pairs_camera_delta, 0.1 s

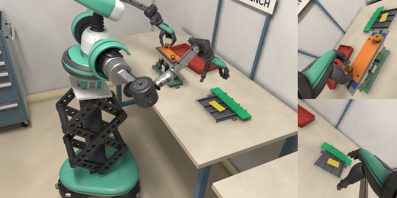R 304 -104 1325, -2 81 59, 92 -22 33, 96, tips 15 -12 123, 21 106 124, 4 106 125, -13 107 122, -28 104 102. L 109 -334 1686, -2 80 60, -100 -6 5, 33, tips 15 -23 124, 24 -71 125, 7 -71 125, -10 -40 63, -21 -39 59. Base. Camera 1750, 2 -81 -58

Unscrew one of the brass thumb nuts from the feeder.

R: position x=+0 y=+0 z=+0 | L: position x=+1 y=-1 z=+1 rotation rx=-1.1 ry=+19.4 rz=+14.3 grip=+1 thumb thumb_x=+0 thumb_y=+0 thumb_z=+0 index index_x=+0 index_y=+0 index_z=+0 middle middle_x=-1 middle_y=-1 middle_z=+0 ring ring_x=+0 ring_y=+0 ring_z=+1 little little_x=+0 little_y=+0 little_z=+1 | base forward=+0 left=+0 turn_left=+0.0
